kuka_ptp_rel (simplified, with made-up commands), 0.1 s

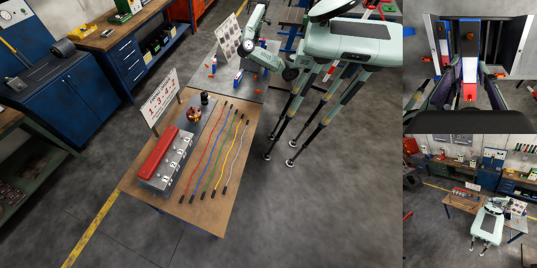R joints -18 112 59 104 59 112 81, 532 -256 232, 0 0 -100, 2 -100 0, 27. Torso joints 607. Base. Camera 334 1207 947, 28 -50 -82, -91 -40 -7

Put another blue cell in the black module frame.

PTP_REL {A1 -0.66, A2 -0.62, A3 1.25, A4 1.73, A5 0.65, A6 -1.61, A7 -0.10}
GRIP(16.8)
